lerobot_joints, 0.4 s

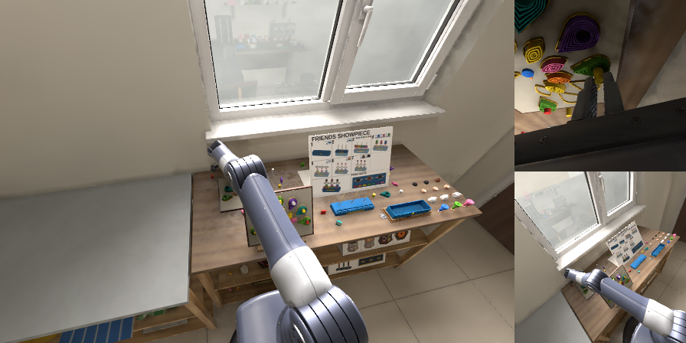R joints -16 83 26 -30 73 -80, 729 87 52, 13 -46 -88, 96 27 0, 12. Torso joints 497. Base. Camera 22 140 785, 69 -12 -71, -17 -98 0
{"j1.pos": -16.4, "j2.pos": 82.9, "j3.pos": 26.1, "j4.pos": -29.7, "j5.pos": 73.3, "j6.pos": -80.2, "grip.pos": 11, "t1.pos": 496.9, "forward.pos": 0.0, "left.pos": 0.0, "turn_left.pos": 0.0}

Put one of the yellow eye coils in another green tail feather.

{"j1.pos": -16.4, "j2.pos": 83.2, "j3.pos": 26.0, "j4.pos": -29.7, "j5.pos": 73.1, "j6.pos": -80.0, "grip.pos": 6, "t1.pos": 497.0, "forward.pos": 0.0, "left.pos": 0.0, "turn_left.pos": 0.0}
